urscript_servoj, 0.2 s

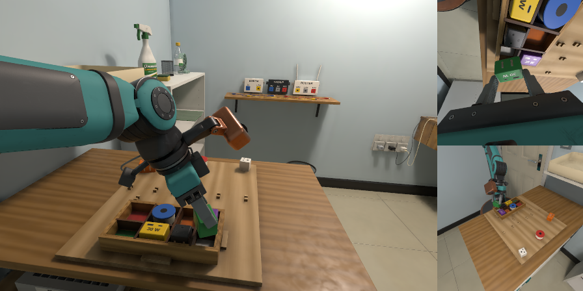R joints 21 -25 128 -21 60 52, 417 -210 119, 18 -40 -90, 91 42 -1, 54. Camera 58 -268 402, 92 9 -37, 11 -99 3
servoj([0.3607, -0.4302, 2.2271, -0.3743, 1.0448, 0.9111])
rq_move(131)

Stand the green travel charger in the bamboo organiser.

servoj([0.2859, -0.5016, 2.2646, -0.2582, 0.9912, 0.5975])
rq_move(135)
